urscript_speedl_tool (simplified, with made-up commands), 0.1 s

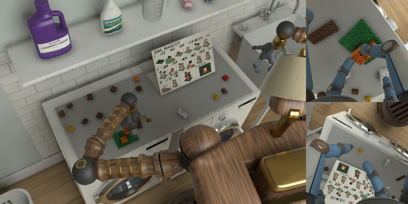R 654 1290 1089, 0 100 0, -97 0 -25, 44, tips 0 -32 179, 146 0 158, 0 32 179, -146 0 158. L -55 1584 882, -2 100 1, 51 2 -86, 25, tips 0 23 178, 116 0 177, 0 -22 178, -116 0 177. Base. Camera 1674, 4 83 56, 100 -5 0

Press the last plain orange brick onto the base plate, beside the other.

right: speedl(in_tool([0.000, 0.000, 0.000, 0.00, 0.00, 0.00]), a=5)
right: rq_move(198)
right: set_thumb([0.000, 0.000, 0.000])
right: set_index([0.000, 0.000, 0.000])
right: set_middle([0.000, 0.000, 0.000])
right: set_ring([0.000, 0.000, 0.000])
left: speedl(in_tool([0.010, 0.057, 0.102, -0.04, 0.00, 0.10]), a=5)
left: rq_move(242)
left: set_thumb([0.000, 0.000, 0.000])
left: set_index([0.000, 0.000, 0.000])
left: set_middle([0.000, 0.000, 0.000])
left: set_ring([0.000, 0.000, 0.000])
set_base([0.000, 0.000, 0.00])
